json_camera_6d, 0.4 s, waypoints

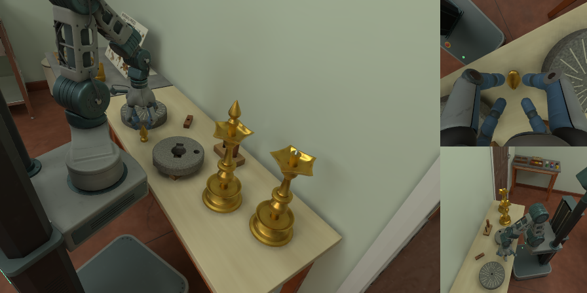R -306 -96 1081, -9 79 61, 60 -44 67, 49, tips 0 -34 157, 34 0 157, 0 34 157, -33 0 157. Base. Camera 698, 10 -79 -61
{"arm": {"position": [-0.306, -0.096, 1.081], "rotation": [-0.795, -0.426, 0.431, 0.599, -0.442, 0.668], "gripper": 0.049, "thumb": [0.000, -0.034, 0.157], "index": [0.034, 0.000, 0.157], "middle": [0.000, 0.034, 0.157], "ring": [-0.033, 0.000, 0.157]}, "base": [0.000, 0.000, 0.000]}

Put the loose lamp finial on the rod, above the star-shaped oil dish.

{"arm": {"position": [-0.313, -0.047, 1.119], "rotation": [-0.796, -0.426, 0.430, 0.599, -0.444, 0.667], "gripper": 0.049, "thumb": [0.000, -0.034, 0.157], "index": [0.033, 0.000, 0.157], "middle": [0.000, 0.034, 0.157], "ring": [-0.033, 0.000, 0.157]}, "base": [0.000, 0.000, 0.000]}
